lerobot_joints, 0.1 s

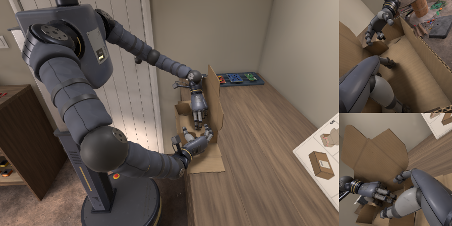R joints 52 47 -110 81 58 48 88, 478 -109 937, -4 100 -7, 100 4 5, 78, tips 22 1 125, 24 92 126, 9 97 125, -10 40 66, -21 39 60. L joints 44 27 -65 81 78 -54 -49, 498 36 875, 2 -3 -100, -9 100 -4, 96, tips 15 14 121, 24 -106 124, 7 -107 125, -10 -40 66, -21 -39 60. Torso joints 821. Base. Camera 398 -736 1439, -3 83 -55, 100 0 -5
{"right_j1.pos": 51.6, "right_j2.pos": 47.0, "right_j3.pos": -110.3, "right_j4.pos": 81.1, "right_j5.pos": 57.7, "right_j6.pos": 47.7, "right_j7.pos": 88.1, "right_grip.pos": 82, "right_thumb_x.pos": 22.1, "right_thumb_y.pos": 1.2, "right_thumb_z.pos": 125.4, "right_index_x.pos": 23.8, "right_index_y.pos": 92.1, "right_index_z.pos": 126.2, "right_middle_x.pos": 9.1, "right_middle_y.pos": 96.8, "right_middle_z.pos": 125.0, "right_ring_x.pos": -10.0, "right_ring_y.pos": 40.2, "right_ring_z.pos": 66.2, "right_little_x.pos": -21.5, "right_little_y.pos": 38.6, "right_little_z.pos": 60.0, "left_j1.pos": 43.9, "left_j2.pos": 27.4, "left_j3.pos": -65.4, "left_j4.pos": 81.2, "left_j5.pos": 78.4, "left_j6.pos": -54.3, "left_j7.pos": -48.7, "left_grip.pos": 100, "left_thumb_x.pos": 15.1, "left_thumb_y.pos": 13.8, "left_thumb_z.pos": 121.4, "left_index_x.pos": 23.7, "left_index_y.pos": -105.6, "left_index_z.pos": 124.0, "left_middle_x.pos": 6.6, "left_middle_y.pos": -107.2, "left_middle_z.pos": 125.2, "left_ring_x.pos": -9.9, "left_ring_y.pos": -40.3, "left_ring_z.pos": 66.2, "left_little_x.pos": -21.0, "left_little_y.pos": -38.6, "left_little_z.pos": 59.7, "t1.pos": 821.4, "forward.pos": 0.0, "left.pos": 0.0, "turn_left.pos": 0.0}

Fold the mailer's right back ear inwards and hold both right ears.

{"right_j1.pos": 50.8, "right_j2.pos": 45.2, "right_j3.pos": -110.3, "right_j4.pos": 77.4, "right_j5.pos": 56.9, "right_j6.pos": 49.6, "right_j7.pos": 88.8, "right_grip.pos": 74, "right_thumb_x.pos": 14.8, "right_thumb_y.pos": 3.1, "right_thumb_z.pos": 124.4, "right_index_x.pos": 23.8, "right_index_y.pos": 88.8, "right_index_z.pos": 125.3, "right_middle_x.pos": 5.6, "right_middle_y.pos": 92.3, "right_middle_z.pos": 125.2, "right_ring_x.pos": -10.0, "right_ring_y.pos": 40.3, "right_ring_z.pos": 66.4, "right_little_x.pos": -21.2, "right_little_y.pos": 38.6, "right_little_z.pos": 60.1, "left_j1.pos": 43.4, "left_j2.pos": 25.9, "left_j3.pos": -66.0, "left_j4.pos": 77.8, "left_j5.pos": 78.7, "left_j6.pos": -54.2, "left_j7.pos": -50.3, "left_grip.pos": 94, "left_thumb_x.pos": 14.8, "left_thumb_y.pos": 7.0, "left_thumb_z.pos": 123.1, "left_index_x.pos": 23.7, "left_index_y.pos": -105.2, "left_index_z.pos": 124.1, "left_middle_x.pos": 4.9, "left_middle_y.pos": -106.3, "left_middle_z.pos": 126.6, "left_ring_x.pos": -10.1, "left_ring_y.pos": -40.6, "left_ring_z.pos": 66.4, "left_little_x.pos": -21.1, "left_little_y.pos": -39.0, "left_little_z.pos": 59.8, "t1.pos": 819.7, "forward.pos": -0.1, "left.pos": 0.0, "turn_left.pos": 0.0}
